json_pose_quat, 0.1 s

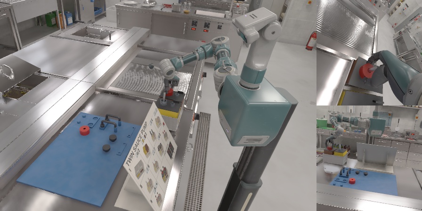R 238 -529 171, 0 0 -100, -52 -85 0, 44, tips 13 17 124, 24 75 125, 7 77 125, -10 43 56, -22 42 51. Base. Camera 475 683 892, -12 -82 -57, -99 10 8
{"arm": {"position": [0.238, -0.529, 0.171], "rotation": [0.002, 0.962, -0.271, -0.001], "gripper": 0.044, "thumb": [0.013, 0.017, 0.124], "index": [0.024, 0.075, 0.125], "middle": [0.007, 0.077, 0.125], "ring": [-0.010, 0.043, 0.056], "little": [-0.022, 0.042, 0.051]}, "base": [0.000, 0.000, 0.000]}

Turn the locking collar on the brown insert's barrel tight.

{"arm": {"rotation": [0.001, 0.946, -0.323, -0.002], "gripper": 0.028, "thumb": [0.021, 0.043, 0.118], "index": [0.022, 0.062, 0.122], "middle": [0.005, 0.063, 0.121], "ring": [-0.011, 0.042, 0.056], "little": [-0.021, 0.041, 0.051]}}
